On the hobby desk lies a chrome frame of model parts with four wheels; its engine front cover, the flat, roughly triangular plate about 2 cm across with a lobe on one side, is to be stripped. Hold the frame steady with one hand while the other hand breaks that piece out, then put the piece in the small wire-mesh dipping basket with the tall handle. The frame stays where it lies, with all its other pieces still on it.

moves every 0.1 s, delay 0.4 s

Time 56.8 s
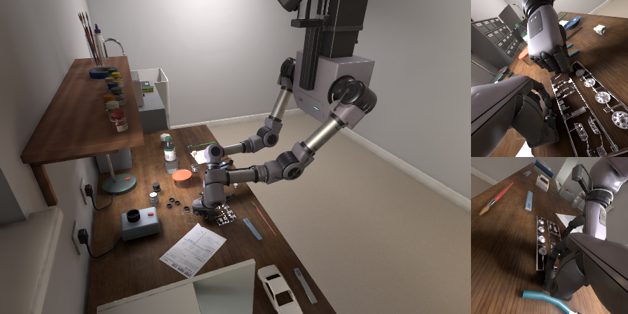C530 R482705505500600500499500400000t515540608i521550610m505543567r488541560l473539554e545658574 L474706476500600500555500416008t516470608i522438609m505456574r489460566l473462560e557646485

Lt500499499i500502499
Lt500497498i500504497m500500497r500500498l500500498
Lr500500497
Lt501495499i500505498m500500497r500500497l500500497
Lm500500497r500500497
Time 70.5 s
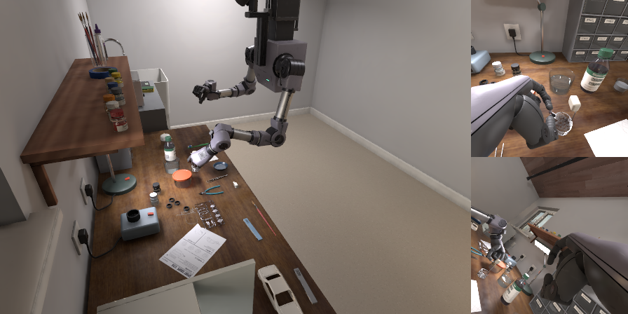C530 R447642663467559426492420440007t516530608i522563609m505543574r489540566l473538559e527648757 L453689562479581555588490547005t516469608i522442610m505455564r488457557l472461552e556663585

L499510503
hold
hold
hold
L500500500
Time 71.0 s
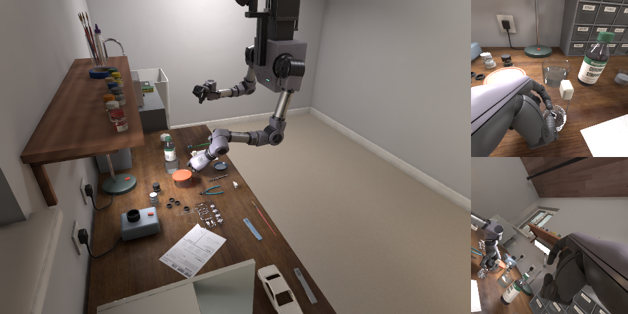C530 R447642663467559426492420440007t516530608i522563609m505543574r489540566l473538559e527648757 L451699567479581555588490547005t516469608i522442610m505455564r488457557l472461552e554663591

Lt501496499i500504498
Lt500499500i500501500
Lt500501500i500499500
hold
Lt500502500i500498500
Lt500503500i500496500m500501503r500501502l500501502
Lt500504500i501494500m500501505r500501505l500501504
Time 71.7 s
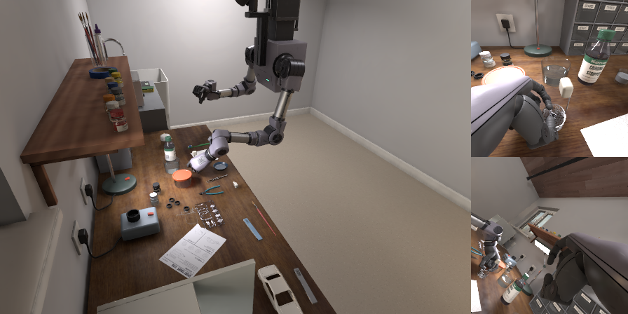C530 R447642663467559426492420440007t516530608i522563609m505543574r489540566l473538559e527648757 L451700567479581555588490547005t516469609i522442610m505455564r488457557l472461552e554663591

Lt500502500m500500506r500502506l500501505
Lm500500506r500501505l500501504
Lt500499500m500500505r500501503l500501503
Lr500500502
Ll500500501
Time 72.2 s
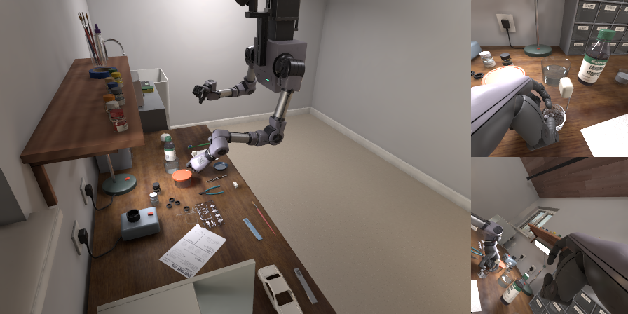C530 R447642663467559426492420440007t516530608i522563609m505543574r489540566l473538559e527648757 L451700567479581555588490547011t516473608i522437610m505456568r488459561l473462555e554663591

Lr500500501
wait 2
L502492495
L504484490
L506477482
L507472479
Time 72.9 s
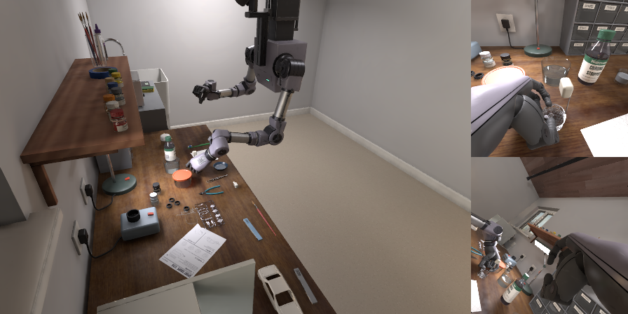C530 R447642663467559426492420440007t516530608i522563609m505543574r489540566l473538559e527648757 L451700567479581555588490547011t516472608i522435610m505456574r489460566l473463559e554663591

L508466478
L507461480
L505455484501500499500
L504450488
L502454493
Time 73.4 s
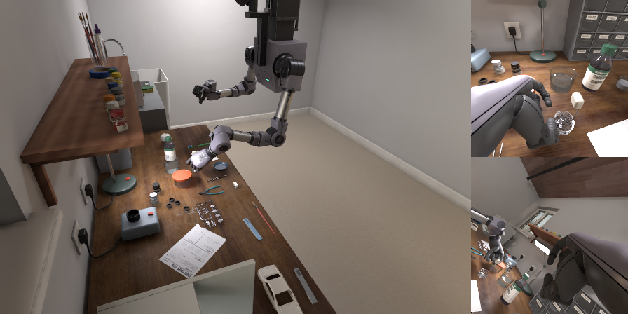C530 R447642663467559426492420440007t516530608i522563609m505543574r489540566l473538559e527648757 L454689560479581555587490548011t516472608i522435610m505456574r489460566l473463559e556663585

L501465497
L500479499
hold
hold
L500500500
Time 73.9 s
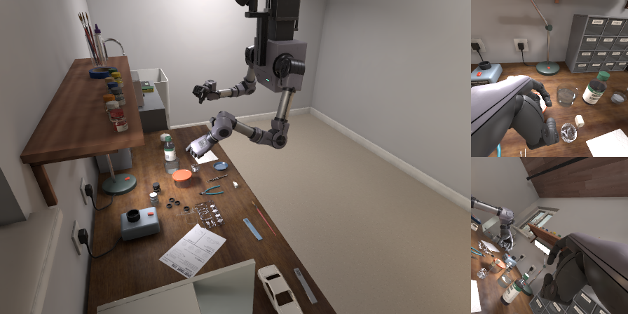C530 R447642663467559426492420440007t516530608i522563609m505543574r489540566l473538559e527648757 L456665554480581555587490548011t516472608i522435610m505456574r489460566l473463559e555659571

hold
hold
hold
hold
hold
hold
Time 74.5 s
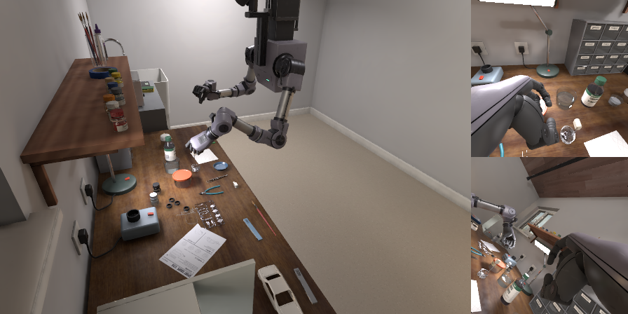C530 R447642663467559426492420440007t516530608i522563609m505543574r489540566l473538559e527648757 L456663553480581555587489548011t516472608i523435610m505456574r489460566l473463559e554658570

hold
hold
hold
hold
hold
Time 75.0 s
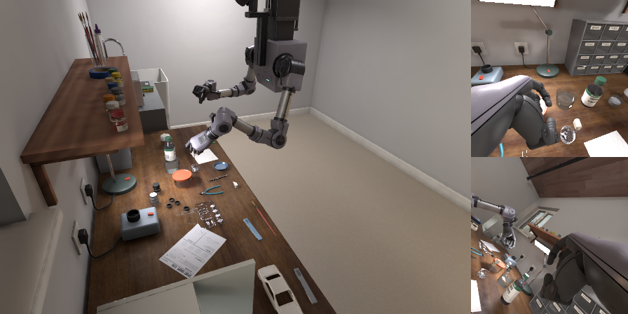C530 R447642663467559426492420440007t516530608i522563609m505543574r489540566l473538559e527648757 L456663553480581555587489548011t516472608i523435610m505456574r489460566l473463559e554658570

hold
hold
hold
hold
hold
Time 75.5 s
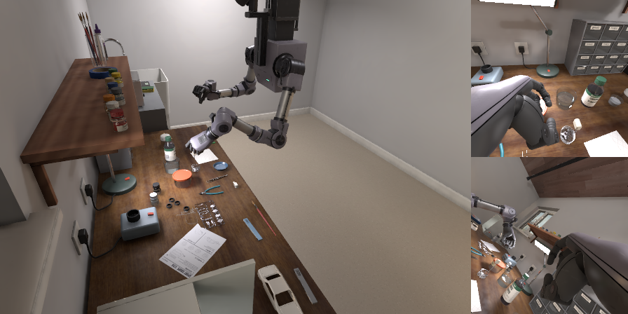C530 R447642663467559426492420440007t516530608i522563609m505543574r489540566l473538559e527648757 L456663553480581555587489548011t516472608i523435610m505456574r489460566l473463559e554658570

done
